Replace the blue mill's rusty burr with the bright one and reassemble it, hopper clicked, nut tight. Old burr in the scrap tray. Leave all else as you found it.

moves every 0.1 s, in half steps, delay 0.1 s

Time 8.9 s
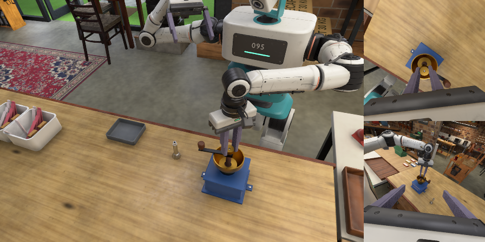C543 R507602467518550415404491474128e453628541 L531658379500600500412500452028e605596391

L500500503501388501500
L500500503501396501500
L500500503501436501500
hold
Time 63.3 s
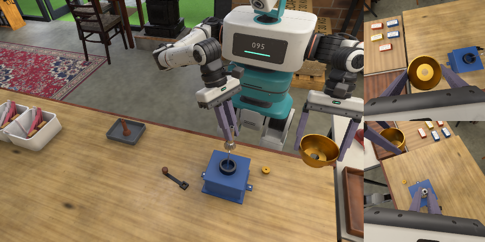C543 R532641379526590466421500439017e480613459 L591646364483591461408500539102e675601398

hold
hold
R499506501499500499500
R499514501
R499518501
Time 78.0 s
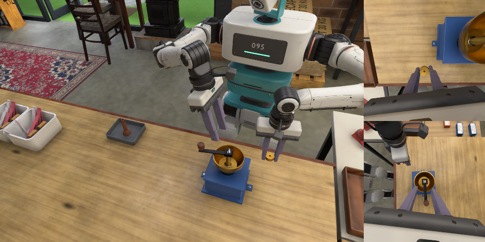C543 R522642386524595481444498417046e478611460 L569679389500600500401500516030e645605385

R451494533496550499500 L484400496500428500500
R451492533496550499500 L466408492500428500500
R449492534497550497500 L442426488501428499500
R449492534497550497500 L421448481500428500500e419460508
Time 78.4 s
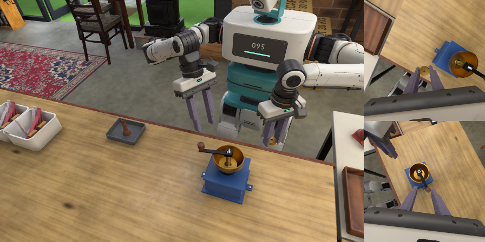C543 R511641393516594470417497445046e467613471 L566657388499600500407499462030e641595387

R448492533497550497500 L407470478500428500500e408470511
R449492534497550497500 L401488475499428501500e403484513
R448492536496552499500 L404498475499430501500e405492519
R448492536496552499500 L411502477499436501500
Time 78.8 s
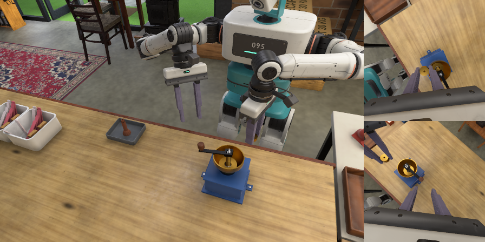C543 R499639400505593463402498480046e460613481 L546649383500600501441501419030e621589389

R449492534496550499500 L432508483499452501500
R449492537497550497500e482482541 L460520489499474501500
R455492534497546497500e485478538 L483520494497490503500
R463492529499538499500e489480531 L496510499
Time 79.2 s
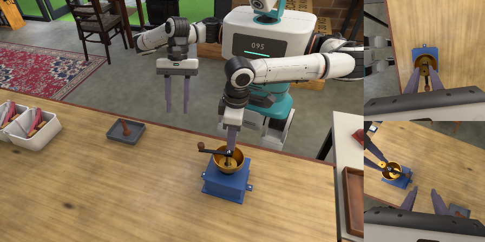C543 R488637408491591460402499519046e456611490 L532651380500600501473501404030e605590393

R476496519499524499500e494484520 L499502499500500500500
R487498507500510500500e497494509 L501500499
R497500500500502500500
hold
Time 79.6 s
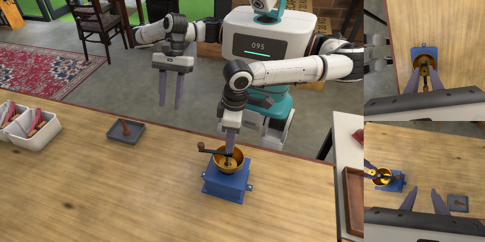C543 R482636413484591461408500538046e454608494 L531652380500600500475500403030e605590393

hold
L499506499
L499514499
L499516499
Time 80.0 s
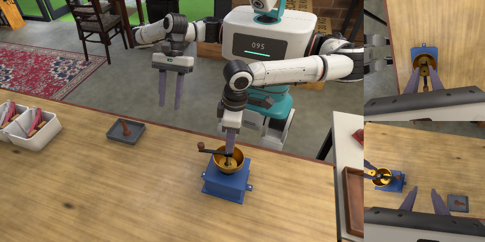C543 R482636413484591461408501538046e454608494 L531653380500600500475500403030e605590393

L500514500
L500508500
hold
hold
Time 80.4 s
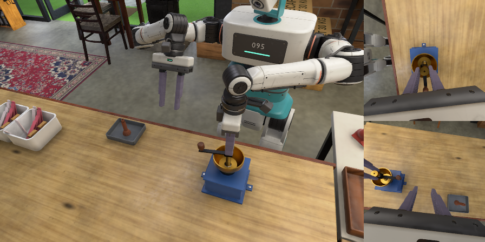C543 R482636413484591461407500538046e454608494 L531656379500600500475500403030e605592393

L500508500
L500516500500508500500
L500514500500546500500
L500504497499588501500
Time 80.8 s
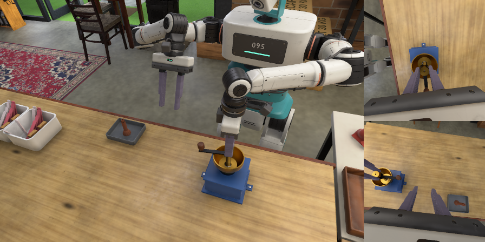C543 R482636413484591461407500538046e454608494 L531658379500600500468500405030e605592392

L500504500500608500500
L499504499500612500500
L499504499500612500500
L499504499500612500500
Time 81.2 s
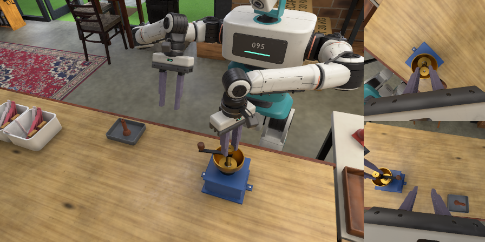C543 R482636413484591461407500538046e454608494 L531658379500600501410500457030e605595392

L500504500500612500500
L500504500500614500500
L500504500500614500500
L500504500500612500500
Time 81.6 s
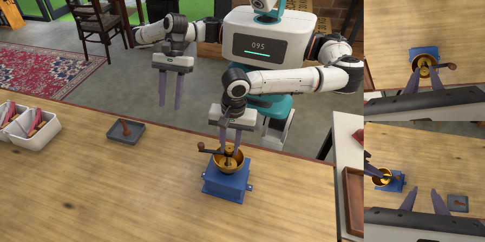C543 R482636413484591461407500538046e454608494 L531658379500600500408500540030e604597391

L500504500500612500500
L500504500500612500500
L500504500500612500500
L500504500500612500500
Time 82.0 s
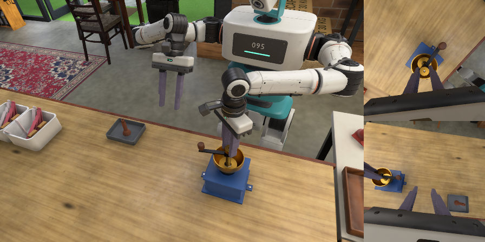C543 R482636413484591461407500538046e454608494 L531658379500600500468500595030e604599391

L500504500500614500500
L500504500500614500500
L500504500500612500500
L500504500500612500500
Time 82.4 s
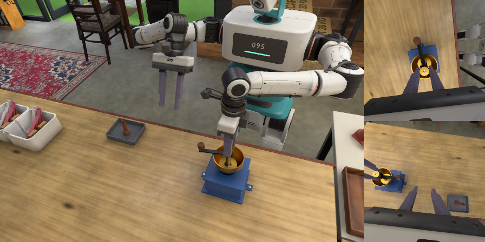C543 R482636413484591461407500538046e454608494 L531658380500600499551500586030e604601390

L500504500500612500500
L500504500500612500500
L500504500500612500500
L500504500500614500500
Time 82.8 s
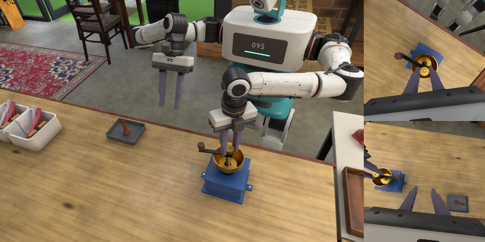C543 R482636413484591461407500538046e454608494 L531658380500600500598500520030e604602390

L501504499500614500500
L501504499500612500500
L501504499499612499500
L501504499500604500500
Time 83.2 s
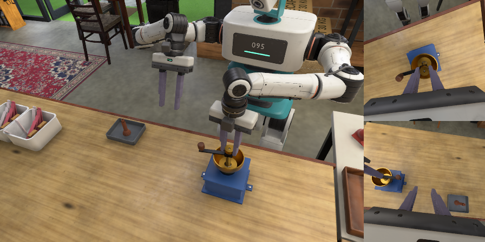C543 R482636413484591461407500538046e454608494 L531658380499600500579500439030e604604390

L500504500500566500500
hold
L500504500500504500500
hold
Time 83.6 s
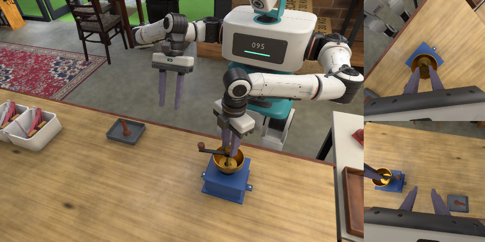C543 R482636413484591461407500538046e454608494 L531658380499600500550500413030e604604389

L500504500500500500510
hold
hold
hold
L500498500500492500500
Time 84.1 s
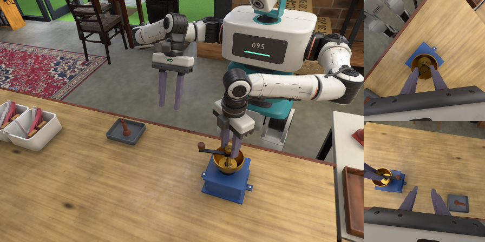C543 R482636412484591461407500538046e454608494 L531659380499600500550500413040e604605389

L500498500500452500500e501490501
L500500500500410500500
L500500500500392500500
L500500500500388500500
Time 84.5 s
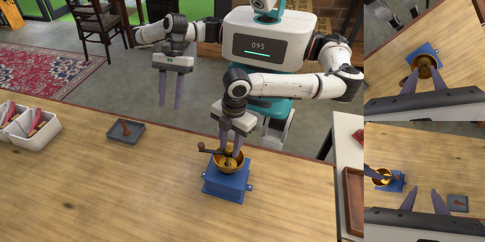C543 R482636413484591461407500538046e454608494 L531658380499600500577500436040e605603390

L500498500500386500500
L500498500501386501500
L500498500501388501500
L500500500500388500500
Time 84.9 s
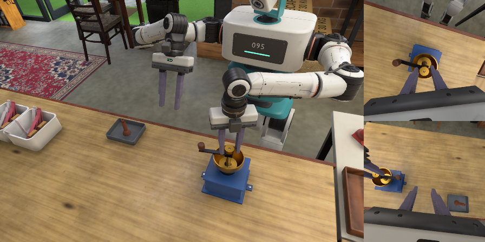C543 R482636413484591461407500538046e454608494 L531658380500600500599500516040e605602390

L500500500500388500500
L500500500501388501500
L500500500501386501500
L500500500500386500500e500486503
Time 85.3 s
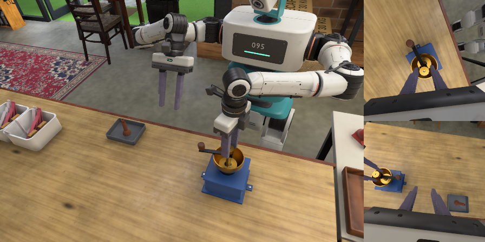C543 R482636413484591461407500538046e454608494 L531658380500600500553500585040e605601390

L500498500500388500500
L500498500500388500500
L500500500501388501500
L499500499500386500500
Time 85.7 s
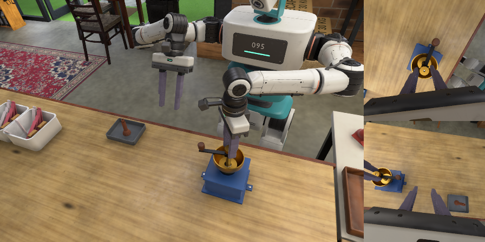C543 R482636413484591461407500538046e454608494 L531658380500600500471500596040e605599390

L500500500500386500500
L499498501500388500500
L500498500500388500500
L500500500500388500500
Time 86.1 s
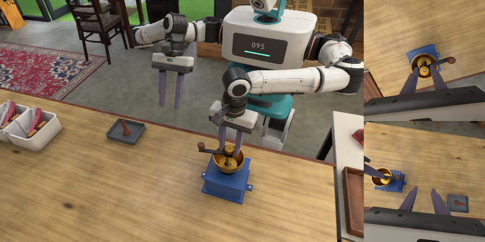C543 R482636413484591461407500538046e454608494 L531658380500600500409500540040e605597391

L500500500500388500500
L500500500500394500460
L500500500500434500500
L500500500500478500500
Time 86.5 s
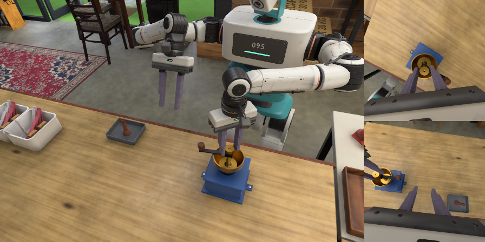C543 R482636413484591461407500538046e454608494 L531658380500600500409500459040e605596391

hold
hold
hold
L500500500500508500500
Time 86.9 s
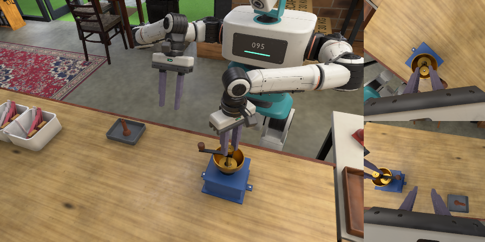C543 R482636413484591461407500538046e454608494 L531658380500600500413500451030e605595391

L500500500500546500500
L500500500500590500500
L500500500500610500500
L500500500500612500500
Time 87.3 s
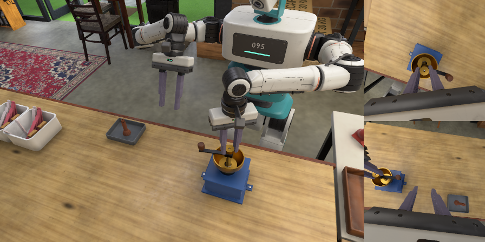C543 R482636413484591461407500538046e454608494 L531658380500600500400500494030e605596391

L500500500500612500500
L500500500500612500500
L500500500500614500500e500500500
L500500500500614500500
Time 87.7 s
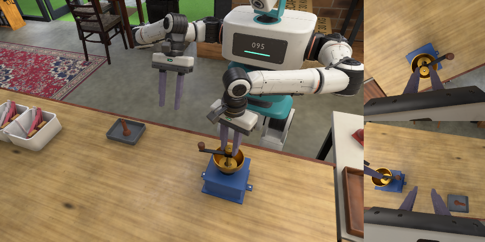C543 R482636412484591461407500538046e454608494 L531658380500600500430500571030e605599390

L500500500500612500500
L500500500500612500500
L500500500499614501500
L500500500499614501500
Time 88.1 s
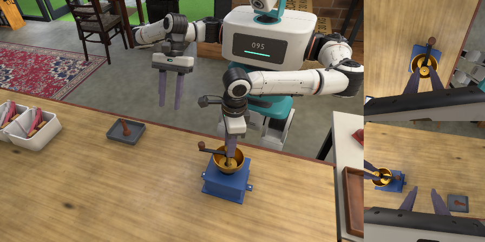C543 R482636412484591461407500538046e454608494 L531658380500600500508500600030e605600390

L500500500497614500500
L500500500497614500500
L500500500497612500500
L500500500497612500500
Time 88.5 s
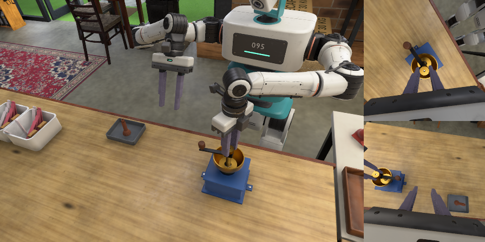C543 R482636412484591461407500538046e454608494 L531658379500600500581500559030e605601390

L500500500499614501500
L500500500500614500500
L500500500500612500500
L500500500499612501500
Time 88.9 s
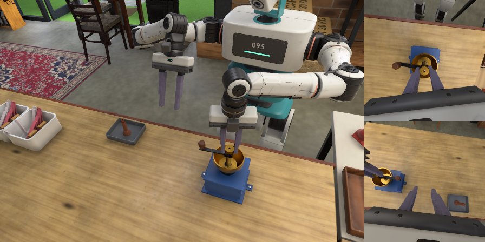C543 R482636412484591461407500538046e454608494 L531658379500600500598500478030e604603390

L500500500499614501500
L500500500500606500500
L500500500500566500500
hold
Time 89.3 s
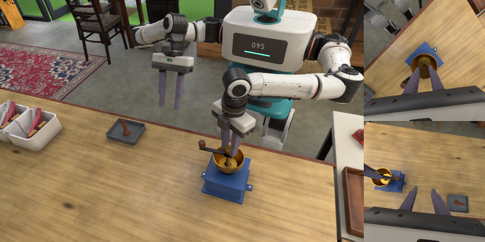C543 R482636413484591461407500538046e454608494 L531658379500600500553500415030e604604390

hold
hold
L500500500500500500510
hold
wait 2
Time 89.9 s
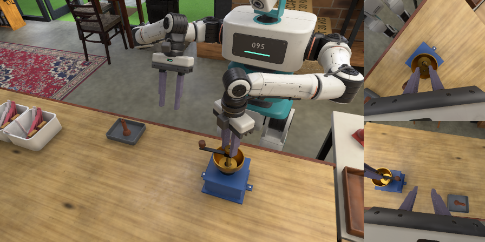C543 R482636413484591461407500538046e454608494 L531658379500600500550500413031e604604390

hold
hold
L500500500500474500500
L500500500500430500500
L500500500500398500500
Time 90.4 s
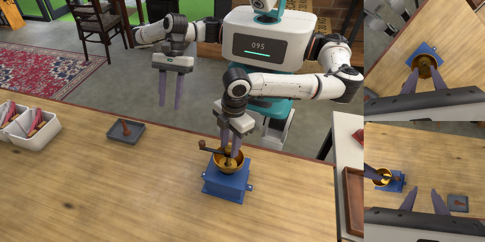C543 R482636413484591461407500538046e454608494 L531658379500600500556500417040e604604390

L500500500500388500500
L500500500500388500500e501490501
L500500500501388501500
L500498500501386501500
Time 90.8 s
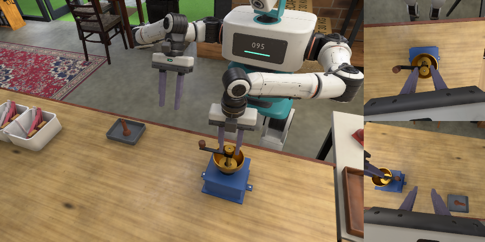C543 R482636412484591461407500538046e454608494 L531658379500600500599500483040e604603390

L500500500500386500500
L500500500500388500500
L500500500500388500500
L500500500500386500500
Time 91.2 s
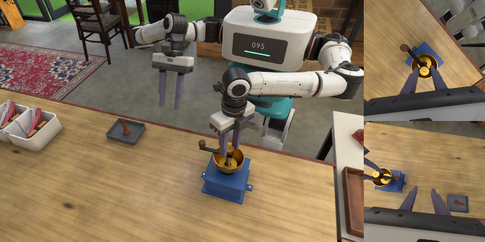C543 R482636413484591461407500538046e454608494 L531658380500600500577500564040e604601390

L500500500501386501500
L500500500501388501500
L500500500500388500500e503488503
L500500500500388500500
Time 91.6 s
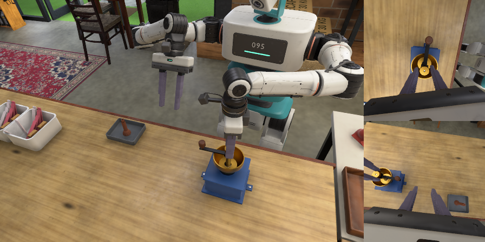C543 R482636413484591461407500538046e454608494 L531658379500600500502500600040e605601390

L500498500500388500500
L500500500500386500500
L500500500500386500500
L500500500500388500500
